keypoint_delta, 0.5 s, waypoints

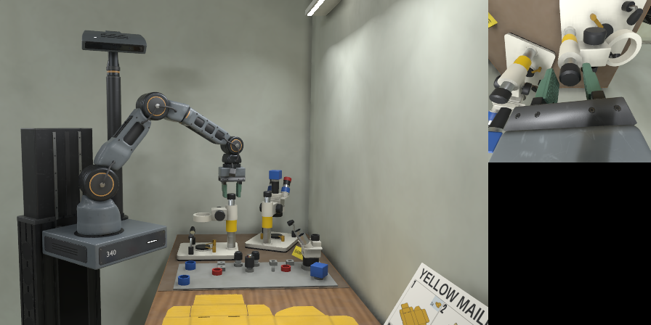R -47 269 1682, 0 100 0, -97 0 -24, 42. Base. Camera 1306, 0 9 100, 100 -1 0

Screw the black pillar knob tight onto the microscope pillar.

R499500499454500547549501455 B500500500
